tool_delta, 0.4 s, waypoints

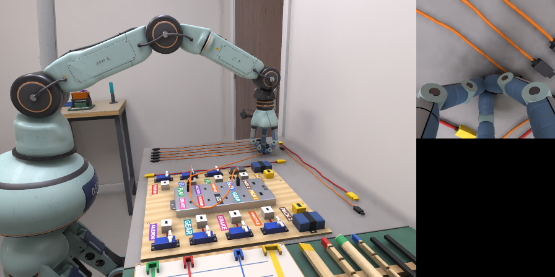R 184 350 913, 0 100 0, 96 0 28, 5, tips 0 -9 145, 9 2 144, -11 7 145. Base. Camera 367, -1 31 95, 100 4 0

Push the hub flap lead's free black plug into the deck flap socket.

R500502501500500494495t500508496i490497495m512493493 B500500500
